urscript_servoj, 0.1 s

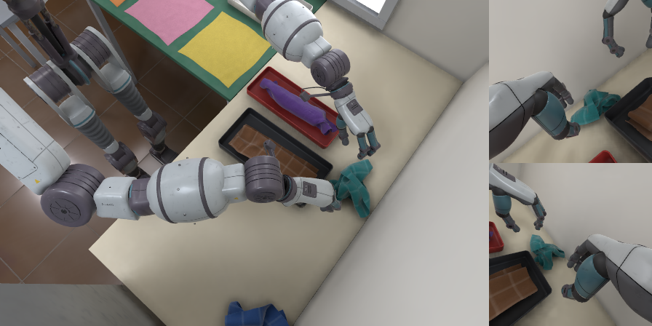R joints 50 9 -47 77 27 -59 14, 790 125 139, 11 7 -99, 84 52 13, 44, tips 21 26 153, 30 90 154, 5 91 154. L joints 29 41 -24 84 46 -31 -1, 792 357 98, 38 -12 -92, -89 22 -40, 49, tips 21 -24 153, 30 -93 155, 6 -93 155. Torso joints 569. Base. Camera 784 -165 1047, -22 27 -94, 78 63 0
servoj([0.8811, 0.1522, -0.8288, 1.3525, 0.4698, -1.0376, 0.2498]) # right
rq_move(160) # right
set_thumb([0.021, 0.026, 0.153]) # right
set_index([0.030, 0.090, 0.154]) # right
set_middle([0.005, 0.091, 0.154]) # right
servoj([0.5076, 0.7111, -0.4261, 1.4696, 0.8111, -0.5406, -0.0088]) # left
rq_move(151) # left
set_thumb([0.021, -0.024, 0.153]) # left
set_index([0.030, -0.093, 0.155]) # left
set_middle([0.006, -0.093, 0.155]) # left
set_torso([0.569])
set_base([0.000, 0.000, 0.0000])

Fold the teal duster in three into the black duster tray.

rq_move(159) # right
set_index([0.030, 0.091, 0.154]) # right
servoj([0.5351, 0.7186, -0.5004, 1.3991, 0.9578, -0.3987, -0.1543]) # left
rq_move(150) # left
set_thumb([0.022, -0.024, 0.153]) # left
